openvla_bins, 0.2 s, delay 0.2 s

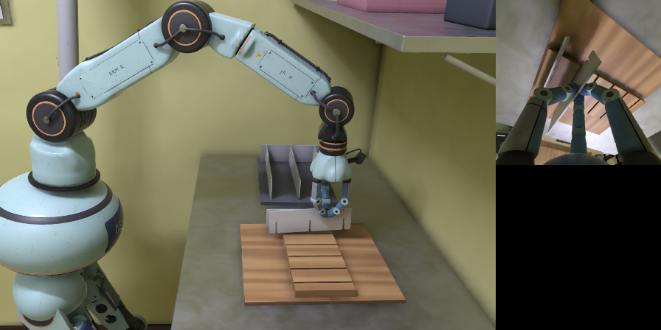R 185 107 1051, -1 92 39, 4 39 -92, 0, tips 0 -9 146, 5 4 145, -4 4 146. Base. Camera 596, 2 -92 -39

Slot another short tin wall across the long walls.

128 97 152 128 128 129 74 128 128 128 128 128 128 128 128 128 128 128 128
